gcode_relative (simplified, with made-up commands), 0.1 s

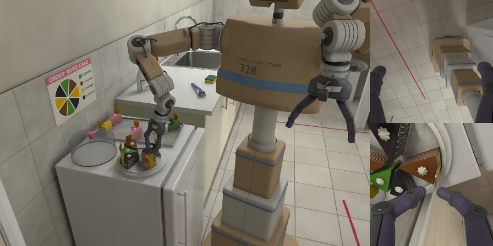R 340 -377 123, 17 -25 -95, 34 92 -18, 14, tips 0 -16 146, 0 15 147. L 429 253 442, 0 0 -100, 0 -100 0, 126, tips 0 75 146, 0 -74 147. Base. Camera 1168 308 824, -75 -46 -48, -52 85 -1

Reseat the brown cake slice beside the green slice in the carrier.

T1 G91 G1 X-5.0 Y-15.3 Z3.3 A1.8 B0.5 C0.0 S14.4
